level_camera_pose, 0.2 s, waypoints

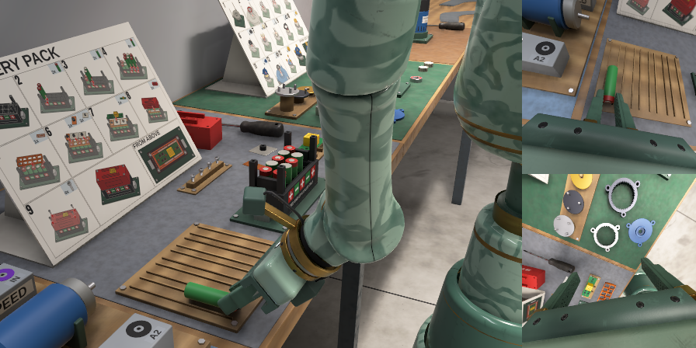R 193 263 1294, 0 100 0, 98 0 20, 110. L -33 441 584, -64 70 31, 44 1 90, 20. Base. Camera 467, 0 42 91, 100 0 0
R548566574500600500598500520110 L492610396436570531544501590020 B500500500

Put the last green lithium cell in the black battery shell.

R548566574500600500598500521110 L484594406441577526557517581012
